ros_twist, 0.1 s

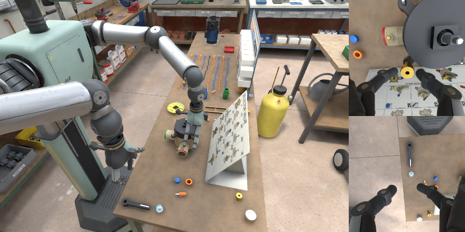R 453 -300 291, 1 1 -100, -1 100 1, 36, tips 0 -28 145, 23 99 133, 0 26 147, -23 101 131. L 635 55 159, 1 -1 -100, 15 99 -1, 32, tips 0 26 145, 23 -101 130, 0 -24 146, -23 -100 132. Base. Camera 722 -619 857, -21 73 -65, 97 23 -5

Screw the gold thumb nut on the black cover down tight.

right_twist: {linear: {x: 0.000, y: 0.000, z: 0.000}, angular: {x: 0.00, y: 0.00, z: 0.00}}
right_gripper: {position: 0.036}
right_thumb: {thumb_x: 0.000, thumb_y: 0.000, thumb_z: 0.000}
right_index: {index_x: 0.000, index_y: 0.000, index_z: 0.000}
right_middle: {middle_x: 0.000, middle_y: 0.000, middle_z: 0.000}
right_ring: {ring_x: 0.000, ring_y: 0.000, ring_z: 0.000}
left_twist: {linear: {x: -0.004, y: -0.001, z: 0.002}, angular: {x: 0.04, y: -0.03, z: 2.14}}
left_gripper: {position: 0.032}
left_thumb: {thumb_x: 0.000, thumb_y: 0.000, thumb_z: 0.000}
left_index: {index_x: 0.000, index_y: 0.000, index_z: 0.000}
left_middle: {middle_x: 0.000, middle_y: 0.000, middle_z: 0.000}
left_ring: {ring_x: 0.000, ring_y: 0.000, ring_z: 0.000}
cmd_vel: {linear: {x: 0.000, y: 0.000}, angular: {z: 0.00}}
